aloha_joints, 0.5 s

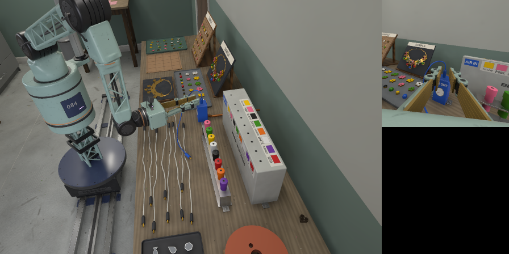R joints 1 64 120 112 90 -4, 780 296 133, 40 92 -3, 92 -40 1, 26. Torso joints 139. Camera 1434 -450 844, -51 55 -66, 77 63 -7
[0.023, 1.111, 2.096, 1.957, 1.565, -0.074, 0.15, 0.139]

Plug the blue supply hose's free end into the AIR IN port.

[0.123, 0.914, 1.961, 1.497, 1.254, 0.031, 0.15, 0.140]
